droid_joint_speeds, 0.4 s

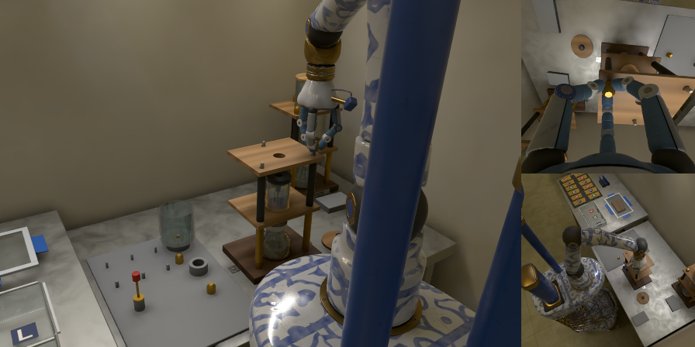R joints 29 8 4 112 -1 61 -88, 401 -157 306, -2 0 -100, 43 90 -1, 12, tips 0 -13 145, 13 6 145, -13 6 145. Torso joints 579. Base. Camera -299 462 676, 75 -51 -43, -55 -84 3

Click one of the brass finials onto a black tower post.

[0.00, 0.03, 0.00, 0.04, 0.00, -0.07, 0.00, 0.85, 0.000, 0.000, 0.000, 0.000, 0.000, 0.000, 0.000, 0.000, 0.000, 0.000, 0.000, 0.000, 0.000]
